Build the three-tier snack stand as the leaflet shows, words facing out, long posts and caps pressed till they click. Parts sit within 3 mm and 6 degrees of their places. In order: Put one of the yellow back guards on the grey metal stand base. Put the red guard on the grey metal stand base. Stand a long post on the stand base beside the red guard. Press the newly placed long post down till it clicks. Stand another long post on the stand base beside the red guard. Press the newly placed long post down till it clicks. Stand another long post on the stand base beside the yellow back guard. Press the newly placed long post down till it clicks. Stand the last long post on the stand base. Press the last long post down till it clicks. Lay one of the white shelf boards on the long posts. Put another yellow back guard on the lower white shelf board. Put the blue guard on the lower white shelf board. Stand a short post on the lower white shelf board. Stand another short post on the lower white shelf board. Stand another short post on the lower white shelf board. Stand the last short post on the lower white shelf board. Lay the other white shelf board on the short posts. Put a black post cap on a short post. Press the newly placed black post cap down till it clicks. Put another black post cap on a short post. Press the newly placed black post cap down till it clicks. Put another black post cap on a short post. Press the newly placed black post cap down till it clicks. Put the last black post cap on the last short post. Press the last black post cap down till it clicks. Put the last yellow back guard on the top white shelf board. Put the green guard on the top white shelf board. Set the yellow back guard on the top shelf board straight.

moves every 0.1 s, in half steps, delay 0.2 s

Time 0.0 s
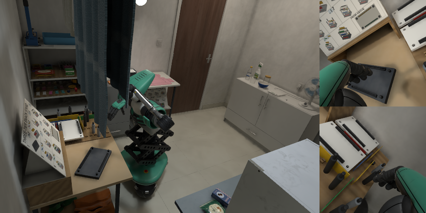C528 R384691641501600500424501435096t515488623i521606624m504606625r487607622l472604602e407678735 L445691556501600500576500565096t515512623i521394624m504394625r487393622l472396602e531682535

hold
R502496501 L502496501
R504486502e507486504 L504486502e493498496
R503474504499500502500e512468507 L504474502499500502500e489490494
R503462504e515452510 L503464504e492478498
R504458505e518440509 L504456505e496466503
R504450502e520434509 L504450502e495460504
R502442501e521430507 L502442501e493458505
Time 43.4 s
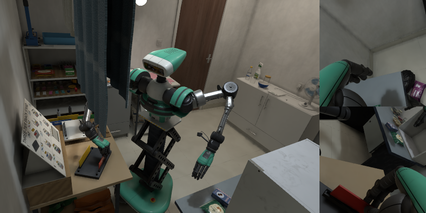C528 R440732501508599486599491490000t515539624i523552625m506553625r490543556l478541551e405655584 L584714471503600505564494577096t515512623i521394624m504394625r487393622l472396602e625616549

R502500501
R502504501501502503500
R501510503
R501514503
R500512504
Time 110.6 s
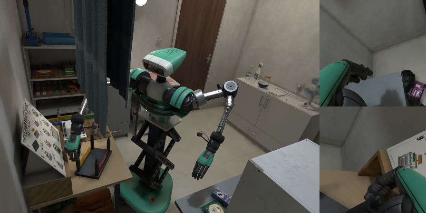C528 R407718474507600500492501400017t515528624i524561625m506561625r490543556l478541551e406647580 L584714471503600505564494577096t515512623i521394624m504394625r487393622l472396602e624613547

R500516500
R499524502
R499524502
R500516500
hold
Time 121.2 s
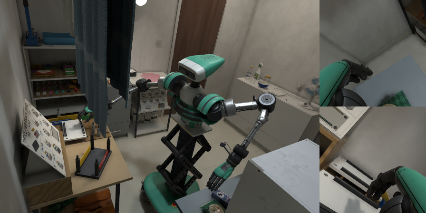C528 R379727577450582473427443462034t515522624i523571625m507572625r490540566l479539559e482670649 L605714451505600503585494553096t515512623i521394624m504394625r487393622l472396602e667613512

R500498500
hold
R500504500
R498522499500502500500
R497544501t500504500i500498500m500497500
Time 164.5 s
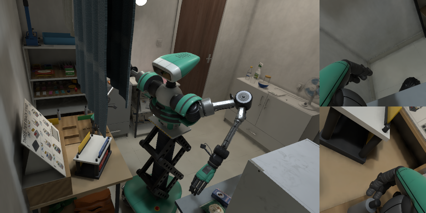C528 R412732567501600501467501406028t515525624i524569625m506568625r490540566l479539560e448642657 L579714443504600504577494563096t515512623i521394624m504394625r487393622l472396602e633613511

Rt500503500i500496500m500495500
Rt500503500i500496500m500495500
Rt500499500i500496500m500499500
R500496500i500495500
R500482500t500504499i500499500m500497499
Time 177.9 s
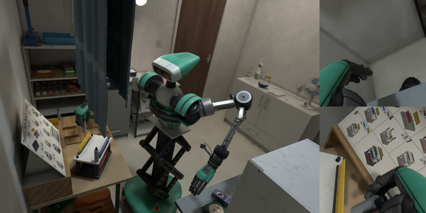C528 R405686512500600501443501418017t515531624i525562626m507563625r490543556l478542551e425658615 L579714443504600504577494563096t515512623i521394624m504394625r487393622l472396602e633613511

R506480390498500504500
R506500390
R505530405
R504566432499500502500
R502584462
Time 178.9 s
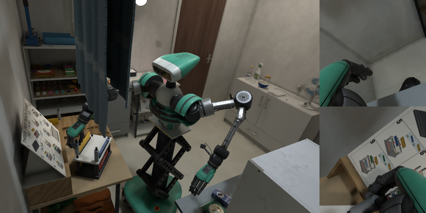C528 R408697474499600501443500418017t515531624i525562626m507563625r490543556l478542551e429662578 L579714443504600504577494563096t515512623i521394624m504394625r487393622l472396602e633614511

hold
R499500502498500499500
R499502502495500497500i498494498
R499508502495500497500
R499514502e498502508
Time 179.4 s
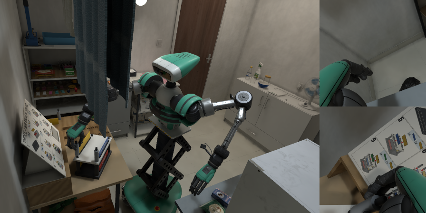C528 R408697474499600500443500418017t515531624i525562626m507563625r490543556l478542551e429662579 L579714443504600504577494563096t515512623i521394624m504394625r487393622l472396602e633614511

R499522502
R500528500
R500526500
R500512500
hold
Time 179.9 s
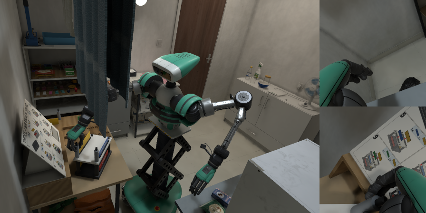C528 R407703474500600498443499418017t515530624i524562625m507563625r490543556l478542551e429664580 L579714443504600504577494563096t515512623i521394624m504394625r487393622l472396602e633614511

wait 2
Rt501505499i500497499m500498499
Rt500499500i500499500m500499500
Ri500501500m500501500
Rt500499500i500502500m500502500
Rt500498500i500503500m500503500
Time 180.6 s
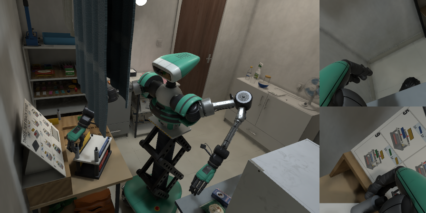C528 R407703474500600498443498418019t515529624i524563625m507563625r490543556l478542551e429664580 L579714443504600504577494563096t515512623i521394624m504394625r487393622l472396602e633614511

Rt500497500i500503500m500503500
Rt500496500i500505500m500504500r500499504l501498502
Rl500499503
Rr500497504l501498506
Rm500501500r500499505l500499504
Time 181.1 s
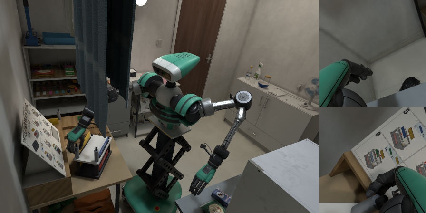C528 R407703474500600498443499418029t515525624i524569625m507569625r490542559l478541553e429665581 L579714443504600504577494563096t515512623i521394624m504394625r487393622l472396602e633614511

R500486500r500499505l500500503
R500464500r500501503l500500502
R500446500r500500502
R500440500
R500438504r500500501l501500501
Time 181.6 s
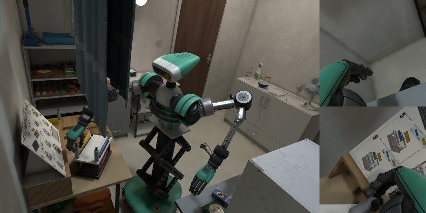C528 R407697474500600498443498418030t515524624i524570625m507569625r490541565l478540558e428662580 L579714443504600504577494563096t515512623i521394624m504394625r487393622l472396602e633614511

R497432510r500500501
R492440532501500498500
R486452561e484480552
R481472574500504500500
R481490569500512500500
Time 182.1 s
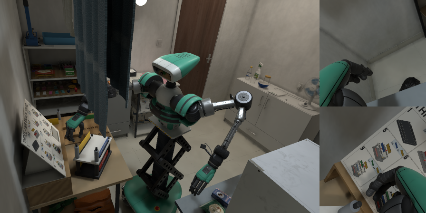C528 R406684479501600498443499418030t515524624i524570625m507569625r490540566l479540559e427658581 L579714443504600504577494563096t515512623i521394624m504394625r487393622l472396602e633614511

R485510567501516498500t500497500i500502500m500502500
R481518574501516498500
R477522585501516498500
R475526598503516499500
R474526604503514499500
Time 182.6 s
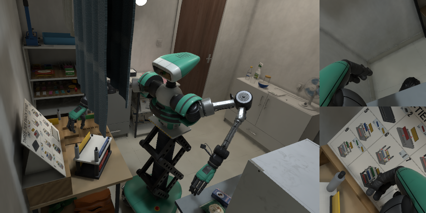C528 R401683497500600498435498424034t515522624i524571625m507571625r490540566l479540559e424658598 L579714443504600504577494563096t515512623i521394624m504394625r487393622l472396602e633613511

R475526607501514498500
R474526604501514498500e519486596
R475526602502514501500
R475526602503514499500
R474526604501514498500
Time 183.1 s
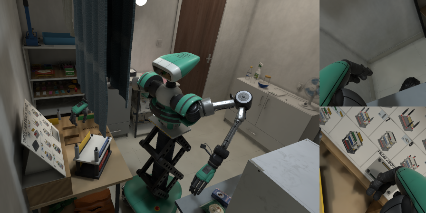C528 R394691526500600498425499434035t514521624i524572625m507571625r490540566l479540559e428657627 L579714443504600504577494563096t515512623i521394624m504394625r487393622l472396602e633614511

R473526606501516498500
R474526604500516500500
R474524604502514501500
R474524604502514501500
R474526604501514498500
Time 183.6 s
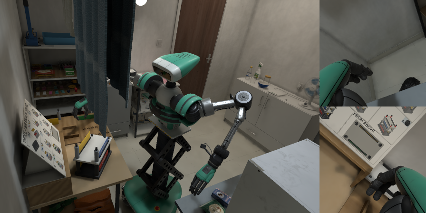C528 R387698553500600499417500445035t514521624i524572625m507571625r490540566l479540559e439649647 L579714443504600504577494563096t515512623i521394624m504394625r487393622l472396602e633614511

R474526604501514498500
R474526604500514500500
R473526606502516501500
R473526606502516501500
R474526604500514500500
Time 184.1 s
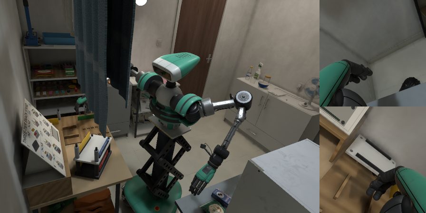C528 R381704577500600499411500455035t514521624i524572625m507571625r490540566l479540559e449639657 L579714443504600504577494563096t515512623i521394624m504394625r487393622l472396602e633614511

R474526604500514500500e534476520
R475526607500514500500
R473524606502516501500
R476526605503516499500
R474526604500514500500
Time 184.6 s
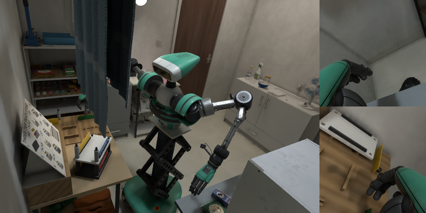C528 R374711604500600499406500467035t514521624i524572625m507571625r490540566l479540559e458631663 L579714443504600504577494563096t515512623i521394624m504394625r487393622l472396602e633613511

R474526604500514500500
R475524598502514501500
R480520585502512501500
R487514559500508500500
R494508528500504500500
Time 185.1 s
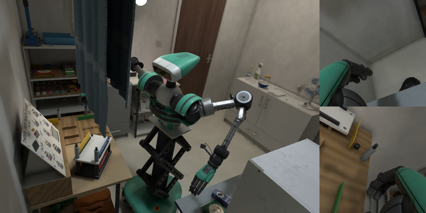C528 R367718631500600500402500480035t514521624i524572625m507571625r490540566l479540559e460629664 L579714443504600504577494563096t515512623i521394624m504394625r487393622l472396602e633613511

hold
hold
hold
hold
R498518499
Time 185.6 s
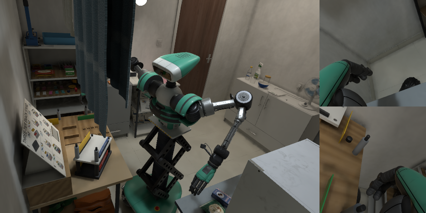C528 R366719635500600500402500482035t514521624i524572625m507571625r490540566l479540559e460629664 L579714443504600504577494563096t515512623i521394624m504394625r487393622l472396602e633613510

R499538497501500498500
R501556498
R498558499t501503500i500497500m500498500
R500552500t501505500i500495500m500496500
R500540500i500495500m500496500
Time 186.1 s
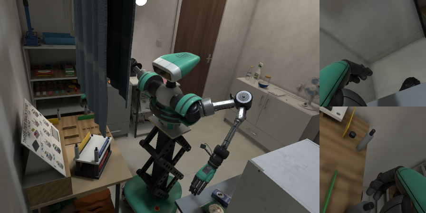C528 R366729635501600500402501482034t515522624i524571625m507571625r490540566l479540559e456633662 L579714443504600504577494563096t515512623i521394624m504394625r487393622l472396602e633613510

R500522500t500504500i500494500m500496500
Rt500503500i500494500m500496500
Rt500503501i500494500m500496501
Rt500503501i500494500m500496501
Rt500499500i499499500m500495500
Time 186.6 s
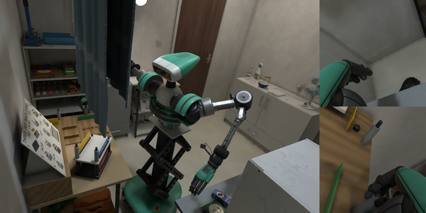C528 R366735635501600500402501482021t515528624i524563626m507565625r490540566l479540559e454635661 L579714443504600504577494563096t515512623i521394624m504394625r487393622l472396602e633613511

R500496500m500494499
R500482500t500506499i499496499m500499499
R500464500t500512498i500494499m500499499r500500499l500500499
R502448501r500500497l500500497
R501442498t501511497i499494498m499496498
